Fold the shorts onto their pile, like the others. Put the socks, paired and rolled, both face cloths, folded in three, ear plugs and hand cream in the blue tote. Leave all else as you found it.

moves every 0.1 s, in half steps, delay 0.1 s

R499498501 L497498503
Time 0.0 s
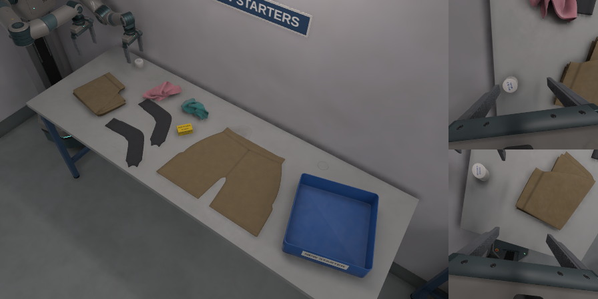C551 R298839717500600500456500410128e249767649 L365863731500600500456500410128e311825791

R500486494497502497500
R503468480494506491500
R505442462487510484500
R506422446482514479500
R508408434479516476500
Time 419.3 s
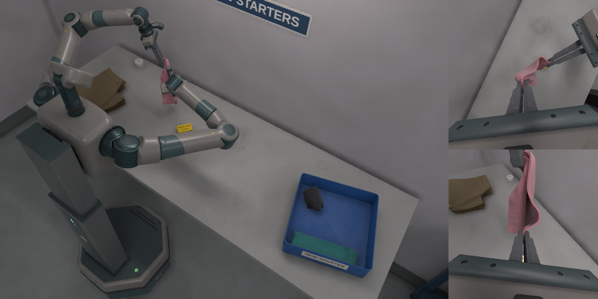C551 R440825607486576563597499523004e507800507 L425799634528596498491500400005e323750642

R512480472486496497500 L503506494500542503500
R512480472484494496500 L503506494500542503500
R512478472484494496500 L501508493501542504500
R512476472482494496500 L503510492501542504500
R510474470480494494500 L501510493504544504500
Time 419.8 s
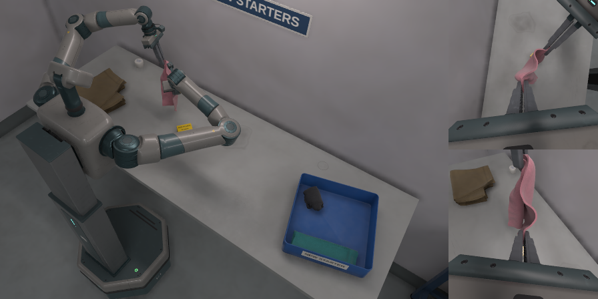C551 R443822601486582555596499526004e508793507 L426800633524597490463500407005e327754642

R512468469476492493500 L503512492504544504500
R513466470475492491500 L503514492504542504500
R513462470475492491500 L504514493504542504500
R513460470475492491500 L504514493504542504500e534506495
R512456469475492491500 L506516492504542504500
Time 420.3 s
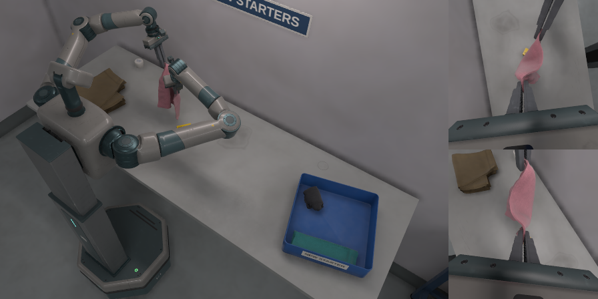C551 R445816596487590541595500531004e508783510 L427803632517598486437500422005e332756642

R510456470477492491500 L506516492504542504500
R509460475482492493500 L504516493504534504500
R509468480486494494500 L503512494503526503500
R504480487490496496500 L501506496503516503500
hold
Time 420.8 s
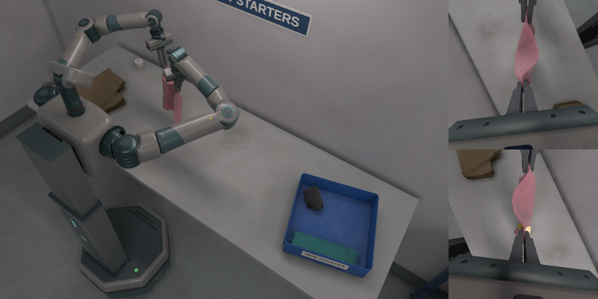C551 R448808591490596526593500536004e506774513 L429807631511598485419500441005e338758641

hold
hold
hold
hold
L500498497
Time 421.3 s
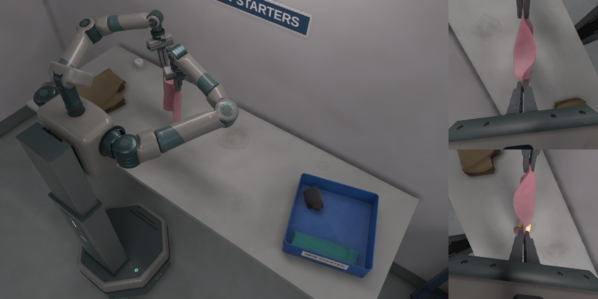C551 R448807590491597524593499537004e505773514 L429807631509598485417500444005e339758641

hold
hold
hold
hold
hold
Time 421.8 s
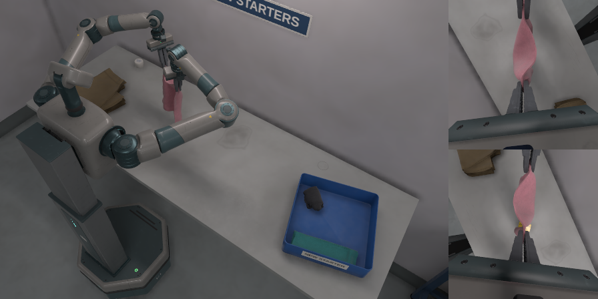C551 R448807590491597524593499537004e505773514 L429807631509598485417500444005e339758641

hold
hold
hold
hold
hold
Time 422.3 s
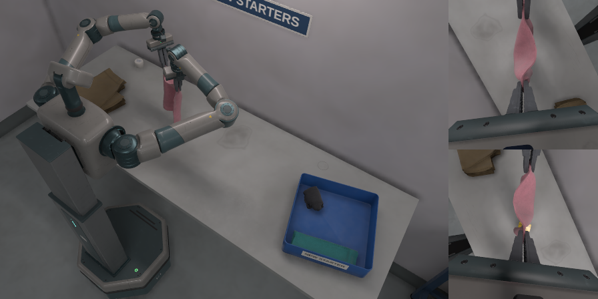C551 R448807590491597524593499537004e505773514 L429807631509598485417500444005e339758641

hold
hold
hold
hold
hold
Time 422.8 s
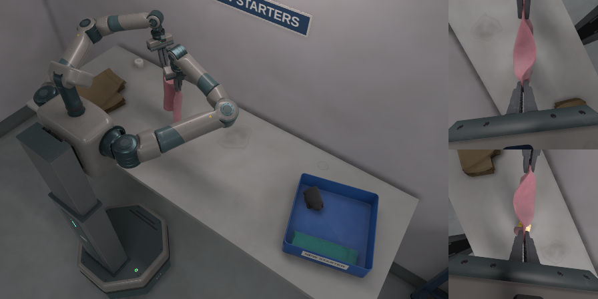C551 R448807590491597524593499537004e505773514 L429807631509598485417500444005e339758641

hold
hold
hold
hold
hold
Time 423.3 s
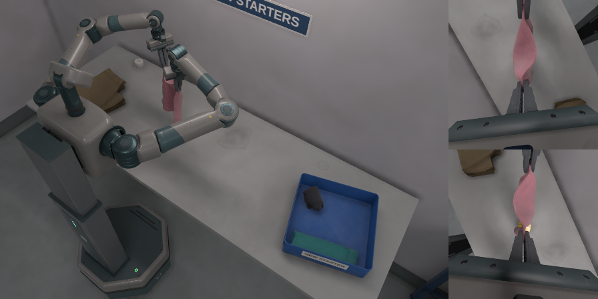C551 R448807590491597524593499537004e505773514 L429807631509598485417500444005e339758641

hold
hold
hold
hold
hold
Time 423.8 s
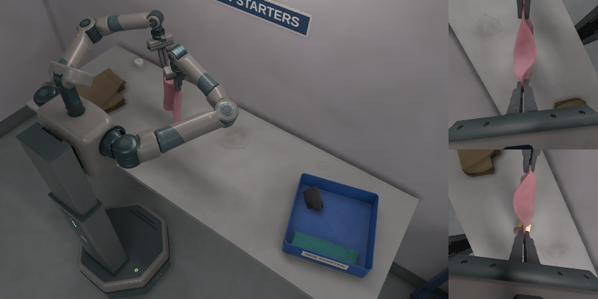C551 R448807590491597524593499537004e505773514 L429807631509598485417500444005e339758641

hold
hold
hold
hold
hold
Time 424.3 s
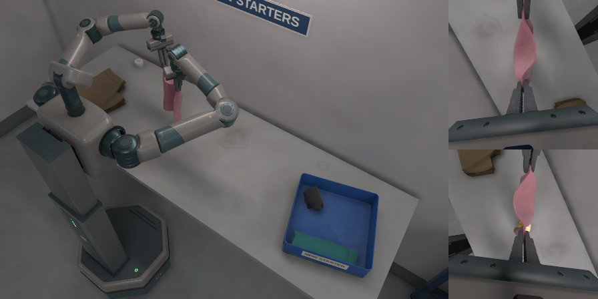C551 R448807590491597524593499537004e505773514 L429807631509598485417500444005e339758641

hold
hold
hold
hold
hold
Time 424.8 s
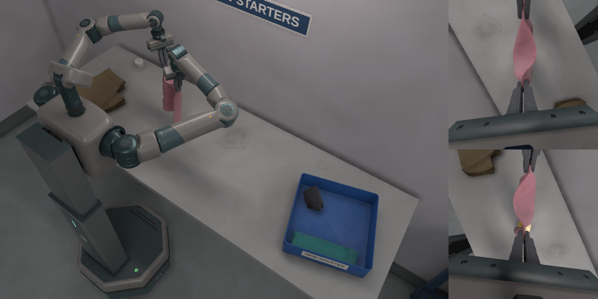C551 R448807590491597524593499537004e505773514 L429807631509598485417500444005e339758641

hold
hold
hold
hold
hold
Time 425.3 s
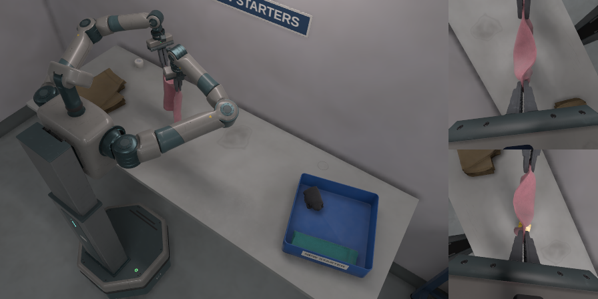C551 R448807590491597524593499537004e505773514 L429807631509598485417500444005e339758641

hold
hold
hold
hold
hold
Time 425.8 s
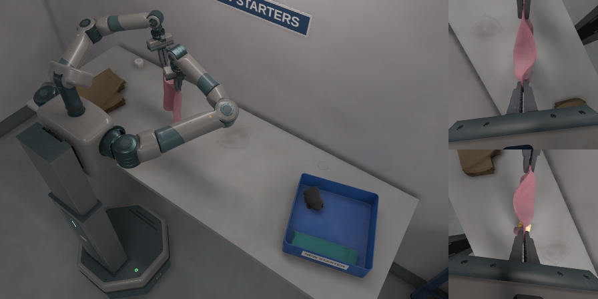C551 R448807590491597524593499537004e505773514 L429807631509598485417500444005e339758641

hold
hold
hold
hold
hold
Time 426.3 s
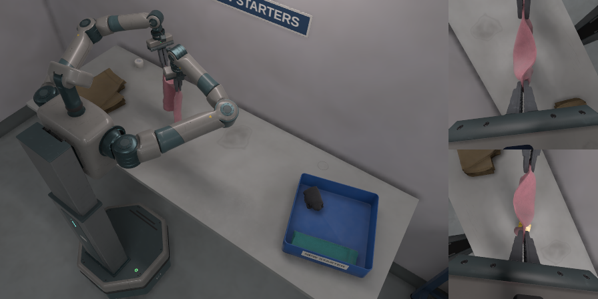C551 R448807590491597524593499537004e505773514 L429807631509598485417500444005e339758641

B500495500
B500486500
L503498494500502500500 B500475500
L507498490 B499465500
B499456501
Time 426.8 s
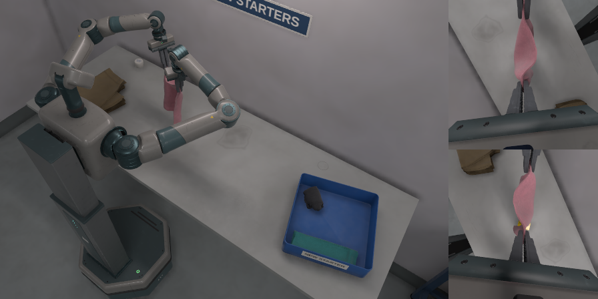C551 R451807588491597524593499537004e510773511 L432807628510598485417500444005e343758638

B499449501
B500442501
B499437500
B499433501
B499430501
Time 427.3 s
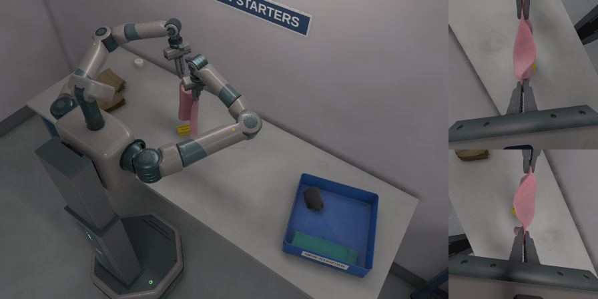C551 R474807571491597524593499537004e532773495 L455807611510598485417500444005e365758621

B499429501
B499429500
B499432500
B499436501
B499441501
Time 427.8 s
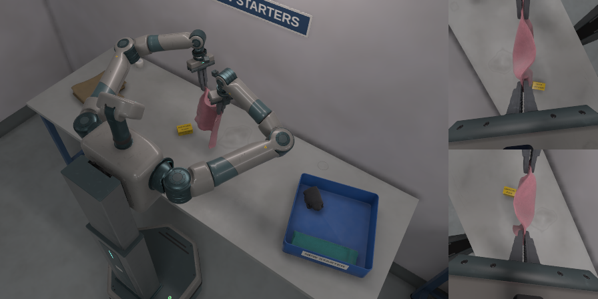C551 R504807548491597524593499538004e561773473 L484807589509598485417500444005e394758599

R493498501500500500500 B500447500
B500455500
R496498501 B500464500
B499474501
B499484500
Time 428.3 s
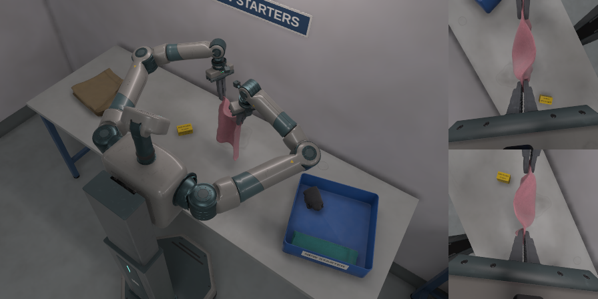C551 R525807533490597524593500538004e582773458 L505807573509599486417499444005e415758583

hold
hold
hold
hold
hold
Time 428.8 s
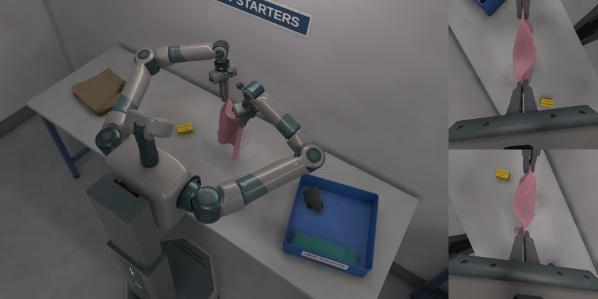C551 R527807531491597524593500538004e585773455 L507807571510598485417500444005e418758580

hold
hold
hold
hold
hold
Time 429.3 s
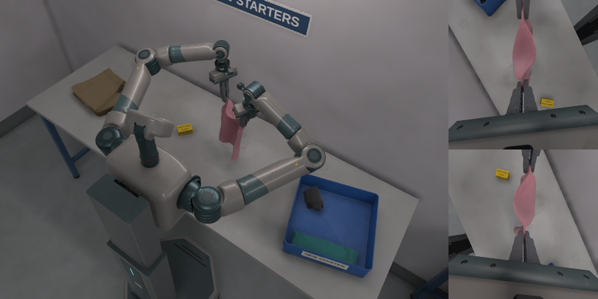C551 R527807530491597524593500538004e585773455 L508807571509598485417500444005e418758580

hold
hold
hold
R496502484 L493502487
R490506470500502500500 L487506476500502500500
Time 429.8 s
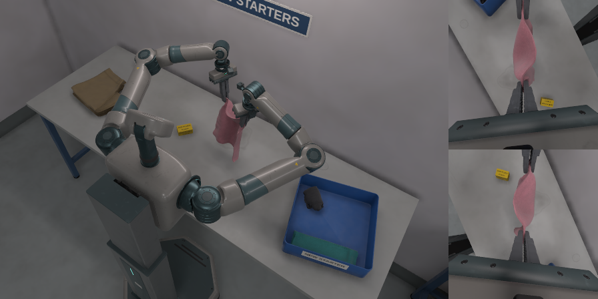C551 R527807530491597524593500538004e585773455 L508807571509598485417500444005e418758580

R485512450 L479512462
R479518439 L475516452500504500500
R476522433500502500500 L471520447500504500500
R474526433500504500500 L469524446
R472530435 L469530446500504500500
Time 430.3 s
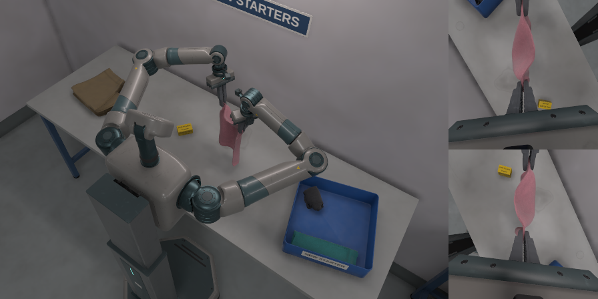C551 R525810522491597524593499537004e587774450 L504810564509599486416500445005e415759581

R472532438499504501500 L466534446499504499500e479516507
R471536439 L465536447499504499500
R468538442499502501500 L461536449
R461540449 L457540456
R454542459 L451542461499502501500
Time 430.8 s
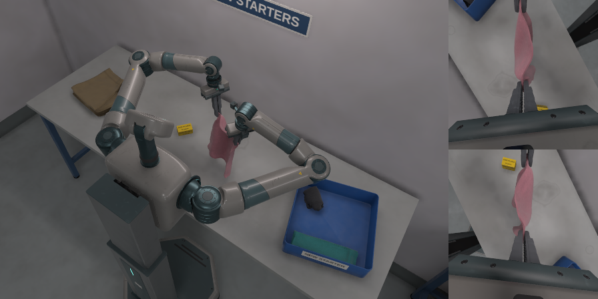C551 R519817509491596525594500534004e589778445 L498817554510598486415501447005e409762583

R447544468 L445544470
R444544477 L445542478
R451536484e487518532 L452536483
R462528490e488512528 L462528487e472516505
R476516493 L476516490
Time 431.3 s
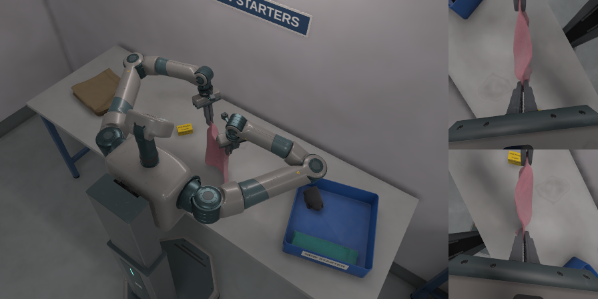C551 R510826503491597525594500534004e588783450 L488826548509598485415500447005e402768585

hold
hold
R497500497
hold
hold
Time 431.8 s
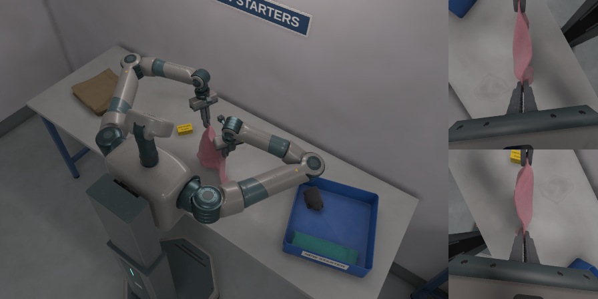C551 R507828503491597524594500534004e587783452 L485828547509598485415500447005e399768585

L499498499
hold
hold
hold
hold
